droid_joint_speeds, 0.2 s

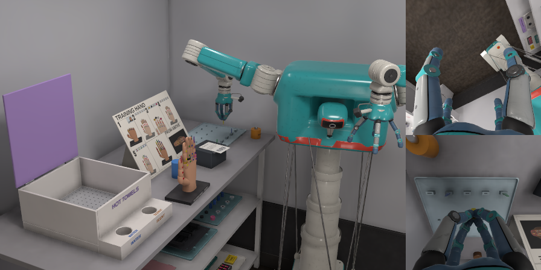R joints 91 110 115 115 85 60 33, -237 -513 119, 1 -1 -100, 58 -82 2, 2, tips 0 -7 123, 8 0 123, 0 8 123, -7 0 123. L joints 102 46 -70 83 -73 101 -30, 487 148 349, 0 0 -100, 0 -100 0, 126, tips 0 73 123, 73 0 123, 0 -73 123, -73 0 123. Torso joints 460. Base. Camera 2011 64 921, -89 -27 -36, -29 96 0

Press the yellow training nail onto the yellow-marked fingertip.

[-0.06, -0.76, -0.18, 0.17, -0.02, 0.42, 0.52, 1.00, 0.000, 0.009, -0.006, -0.009, 0.000, -0.006, 0.000, -0.009, -0.006, 0.009, 0.000, -0.006, 0.00, 0.01, 0.00, 0.02, 0.00, 0.00, 0.01, 0.00, 0.000, 0.000, 0.000, 0.000, 0.000, 0.000, 0.000, 0.000, 0.000, 0.000, 0.000, 0.000, 0.000, 0.000, 0.000, 0.00]
